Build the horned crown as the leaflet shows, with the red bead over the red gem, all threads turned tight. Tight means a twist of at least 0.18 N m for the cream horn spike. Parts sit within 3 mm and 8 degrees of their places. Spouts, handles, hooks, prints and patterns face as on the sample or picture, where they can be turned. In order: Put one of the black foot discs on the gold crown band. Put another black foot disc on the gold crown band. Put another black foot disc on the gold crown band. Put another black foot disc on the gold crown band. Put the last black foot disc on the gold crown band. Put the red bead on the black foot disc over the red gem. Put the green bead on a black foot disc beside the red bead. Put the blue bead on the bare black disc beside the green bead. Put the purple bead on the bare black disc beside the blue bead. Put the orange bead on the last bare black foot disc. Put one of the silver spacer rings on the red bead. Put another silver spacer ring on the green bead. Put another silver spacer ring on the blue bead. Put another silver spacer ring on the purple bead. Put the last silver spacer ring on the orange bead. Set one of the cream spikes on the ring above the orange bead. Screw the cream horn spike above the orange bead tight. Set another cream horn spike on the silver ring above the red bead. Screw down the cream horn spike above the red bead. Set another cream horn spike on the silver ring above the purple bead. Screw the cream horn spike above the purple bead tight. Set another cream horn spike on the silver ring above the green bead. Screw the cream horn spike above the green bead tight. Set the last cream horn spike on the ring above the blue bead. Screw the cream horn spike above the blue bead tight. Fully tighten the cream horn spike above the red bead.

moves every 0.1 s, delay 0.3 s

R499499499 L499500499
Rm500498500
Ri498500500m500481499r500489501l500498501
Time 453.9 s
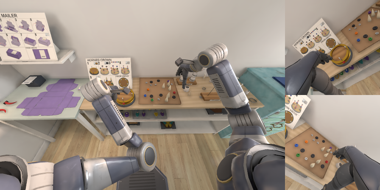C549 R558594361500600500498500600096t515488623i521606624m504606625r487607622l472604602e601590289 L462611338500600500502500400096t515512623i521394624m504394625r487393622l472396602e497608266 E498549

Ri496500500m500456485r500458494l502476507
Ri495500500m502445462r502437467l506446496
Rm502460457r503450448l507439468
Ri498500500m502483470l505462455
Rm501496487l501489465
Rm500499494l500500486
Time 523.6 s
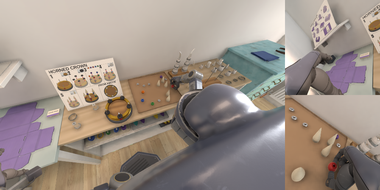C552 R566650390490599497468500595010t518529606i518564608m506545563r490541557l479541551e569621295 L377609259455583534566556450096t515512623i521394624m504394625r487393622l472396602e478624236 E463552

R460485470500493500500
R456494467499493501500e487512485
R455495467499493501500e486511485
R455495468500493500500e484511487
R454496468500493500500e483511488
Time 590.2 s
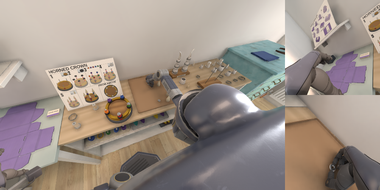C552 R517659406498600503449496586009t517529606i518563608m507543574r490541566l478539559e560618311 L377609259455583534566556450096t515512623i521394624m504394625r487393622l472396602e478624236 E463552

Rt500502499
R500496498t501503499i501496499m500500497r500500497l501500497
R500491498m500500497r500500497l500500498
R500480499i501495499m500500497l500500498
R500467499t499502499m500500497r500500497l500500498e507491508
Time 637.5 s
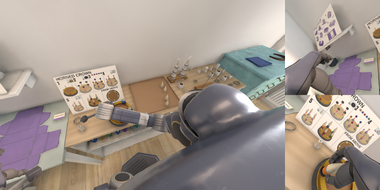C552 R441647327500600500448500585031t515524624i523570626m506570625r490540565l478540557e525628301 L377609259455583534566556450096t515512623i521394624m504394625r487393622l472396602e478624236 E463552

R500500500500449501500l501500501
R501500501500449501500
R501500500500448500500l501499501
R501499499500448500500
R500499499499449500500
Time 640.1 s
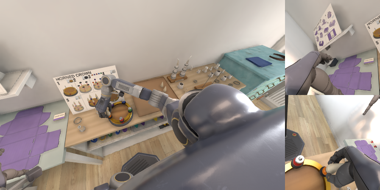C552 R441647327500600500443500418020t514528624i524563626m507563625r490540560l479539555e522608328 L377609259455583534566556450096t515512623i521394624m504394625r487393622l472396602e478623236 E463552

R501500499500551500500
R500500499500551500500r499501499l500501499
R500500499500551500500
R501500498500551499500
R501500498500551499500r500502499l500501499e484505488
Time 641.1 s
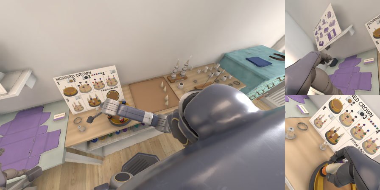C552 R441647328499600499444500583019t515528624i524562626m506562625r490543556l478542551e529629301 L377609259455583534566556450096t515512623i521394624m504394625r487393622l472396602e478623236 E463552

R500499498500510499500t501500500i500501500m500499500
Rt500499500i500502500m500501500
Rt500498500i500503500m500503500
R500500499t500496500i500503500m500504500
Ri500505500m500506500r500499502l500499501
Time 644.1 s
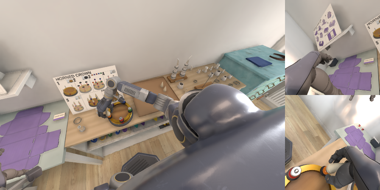C552 R441647328501600501432501427032t515523624i523570626m506570626r490540566l479539559e529613324 L377609259455583534566556450096t515512623i521394624m504394625r487393622l472396602e478624236 E463552

R500499498500465500500e468476504
R501499499500478500500t500505500i500493500m500494500
R501499500500491500500t500499500i500493500m500494500
Ri500498499m500494499
R500500500501500500500t500505499i500496499m500498499
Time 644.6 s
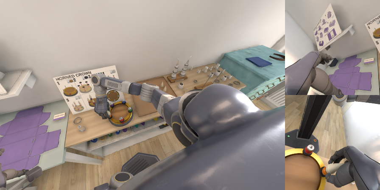C552 R441647327500600500505500400024t515526625i524565626m506565626r490540566l479539559e509598332 L377609259455583534566556450096t515512623i521394624m504394625r487393622l472396602e479623236 E463552

R500500500t500511498i499494498m500496498r500500498l500501499
R501500500500506500500t501516496i499491497m500494496r500500497l501500497
R501500500500516500500t501513497m500494497r500500497l501500497
R501500500501529500500m500494497r500500497l501500497
R501499500501542500500i498492498r500500497
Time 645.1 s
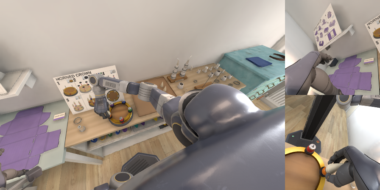C552 R441647327500600500509500400021t515527625i524563626m506562626r490540565l479539559e507596332 L377609259455583534566556450096t515512623i521394624m504394625r487393622l472396602e478624236 E463552

R501499500500549501500t502513496m500493497r500500497l500500498e543528490
R501500500500551501500t502514496r500500497l500500498
R501500499500551500500i498491497l500500498
R501499499500551500500r500501497l500501498
R501500499500551500500
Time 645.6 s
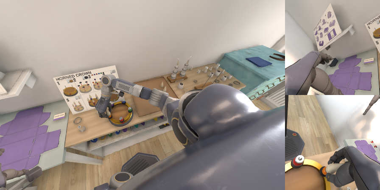C552 R441647327500600501443501418020t515528624i524563626m506562625r490540560l479539554e522607329 L377609259455583534566556450096t515512623i521394624m504394625r487393622l472396602e478624236 E463552

R501500499500552500500
R501499499500552500500t503514496r499501499l500501499
R501499499500551500500
R500500498500551500500e491512477
R500500498501551500500r500501499l500501499
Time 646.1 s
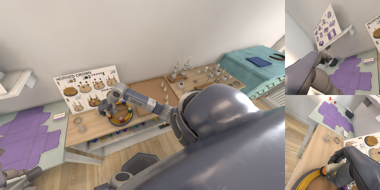C552 R441647328500600500400500501020t514528624i524563626m506562625r490541557l479540552e536623313 L377609259455583534566556450096t515512623i521394624m504394625r487393622l472396602e478623236 E463552

R500499498501551499500
R500499498500551499500
R500499498500546500500
R500499498501536500500e471491509
R500499498501522499500t502507499i499495499m500496499
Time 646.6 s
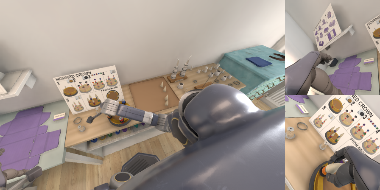C552 R441647328500600500444500583020t515528624i524563626m506562625r490542556l478542551e530629301 L377609259455583534566556450096t515512623i521394624m504394625r487393622l472396602e478623236 E463552

R500499498500509499500t501500500i500501500m500499500
Rt500499500i500502500m500501500
R500499498500500499500t500498500i500503500m500503500
Rt501497500i500503500m500504500
Rt501496500i500505500m500506500r500499502l500499501
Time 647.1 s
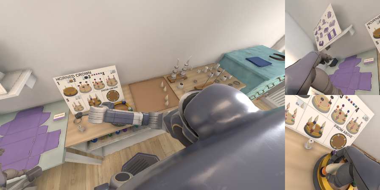C552 R441647328499600500487500599022t514527624i524564626m506563626r490542556l478542551e518626304 L377609259455583534566556450096t515512623i521394624m504394625r487393622l472396602e479623236 E463552

Rt501498500r500497503l501498505
Rr500499506l500499504
Rt500501500i499500500r500499504l501498504
Rr500500503l501499504
R501500500500494500500m500499500r500500502l501499504
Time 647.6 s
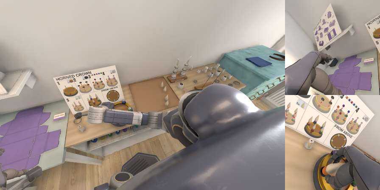C552 R441647327500600500487500599032t515523624i524570626m506570626r490540558l478540554e518625305 L377609259455583534566556450096t515512623i521394624m504394625r487393622l472396602e479623236 E463552

R501500500500484500500r500500502
R501500499500471500500r500500502
R501500499500459500500r500500502l500500501
R501499499500452500500r500500502e531505496
R501499499500449500500
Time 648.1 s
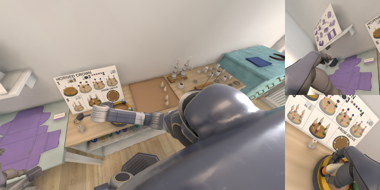C552 R441647328500600500470500595031t515524624i523570626m506570626r490540564l479539559e521626304 L377609259455583534566556450096t515512623i521394624m504394625r487393622l472396602e479623236 E463552

R500499500500448500500
R500499500500448501500
R501499500500449501500
R501500500500449500500
R501499499499449500500
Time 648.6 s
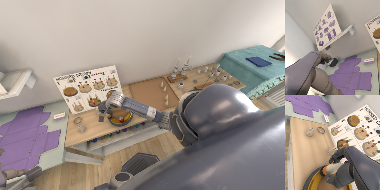C552 R441647328501600500406501534031t515524624i523570626m506569626r490540566l479539560e534628304 L377609259455583534566556450096t515512623i521394624m504394625r487393622l472396602e478624236 E463552

R500499499499448500500
R500499499500448500500
R500499499500449500500e466466530
R500498499500449500500
R500498499500448500500
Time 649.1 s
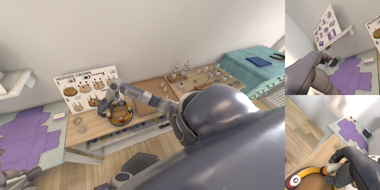C552 R441647327500600500419500442031t515524624i523570626m506569626r490540566l479539560e533616321 L377609259455583534566556450096t515512623i521394624m504394625r487393622l472396602e478624236 E463552

R500499498500454500500t500505500i500494500m500494500
R500499499500465500500
R500499499500478500500t500505500i500493500m500494500
Rt500499500i500498500m500494500
Rm500494499
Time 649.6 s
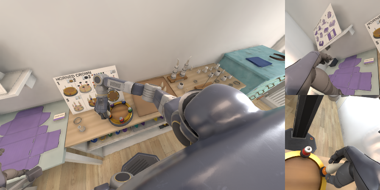C552 R441647327500600500496500400026t515526624i523567626m506566626r490540566l479539560e512600332 L377609259455583534566556450096t515512623i521394624m504394625r487393622l472396602e479623236 E463552

R501500500500500500500t500504499i500495499m500498499
Rt500511498i500493498m500497498r500501499l500500499
Rt501516496i499491497m500495497r500500497l501500497
R501499500501506500500t501516496i498491497m500493497
R501499500501516500500i498490497r500500497l501501497
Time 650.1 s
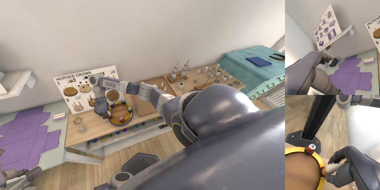C552 R441647327500600500510500400022t515526625i524564626m506562626r490540566l479539560e506596332 L377609259455583534566556450096t515512623i521394624m504394625r487393622l472396602e479623236 E463552

R502500500500529501500r500500497l501500497e528515501
R502500500500542501500r500500497l500500498
R501500500500549500500t503515496r500500497l500500498
R501500500500551500500
R501500499500551500500t504515496r500501497l500501498e538529479
